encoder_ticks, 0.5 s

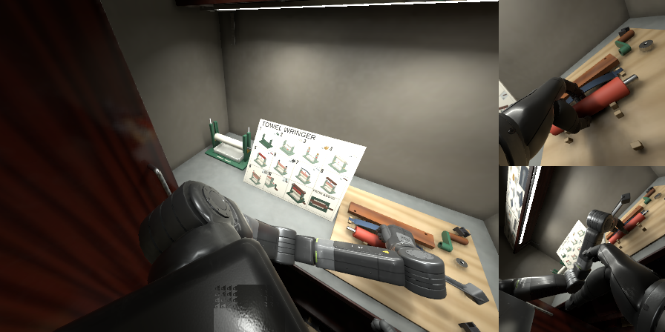R joints -31 12 -3 139 -86 58 -163, 198 -22 182, -28 96 6, 96 27 3, 96, tips 15 -12 123, 21 106 124, 4 106 125, -13 107 122, -28 104 102. L joints 33 3 -44 90 -25 -94 66, 538 78 33, 23 13 -96, -84 -48 -26, 33, tips 15 -23 124, 23 -71 126, 6 -71 125, -10 -40 64, -21 -39 58. Torso joints 389. Base. Head 63 41. Camera 28 74 589, 34 67 -66, 89 -45 0
1692,2185,2018,3626,1065,2707,198,96,15,-12,123,21,106,124,4,106,125,-13,107,122,-28,104,102,2422,2079,1546,3070,1764,981,2802,33,15,-23,124,23,-71,126,6,-71,125,-10,-40,64,-21,-39,58,389,0,0,2048,2765,2518

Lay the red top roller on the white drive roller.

1692,2185,2018,3627,1065,2707,198,96,15,-12,123,21,106,124,4,106,125,-13,107,122,-28,104,102,2442,2081,1544,3093,1779,947,2788,18,20,-64,106,21,-45,118,5,-49,116,-10,-40,58,-21,-39,54,389,0,0,2048,2764,2518
